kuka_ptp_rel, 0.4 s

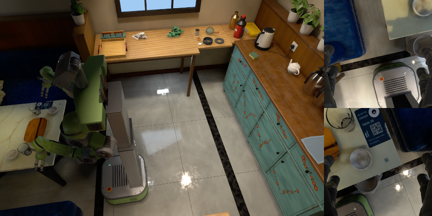R joints 43 12 63 28 38 -100 100, 544 -577 979, 33 -13 -93, -37 -93 0, 126, tips 18 -74 147, 18 74 147, -18 74 147, -18 -74 147. L joints -15 -48 84 75 35 -110 126, 459 98 962, 33 -9 -94, -26 -97 1, 126, tips 18 74 147, 18 -74 147, -18 -74 147, -18 74 147. Torso joints 769. Base. Camera -266 856 2312, -9 -63 -77, -99 15 0

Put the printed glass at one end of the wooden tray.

R: PTP_REL {A1 -0.14, A2 0.19, A3 -0.18, A4 -0.10, A5 -0.15, A6 0.09, A7 0.08}
L: PTP_REL {A1 0.16, A2 0.30, A3 -0.07, A4 -0.30, A5 0.09, A6 0.02, A7 -0.14}
SET_base({forward 15.2, left 14.4, turn_left 0.00})
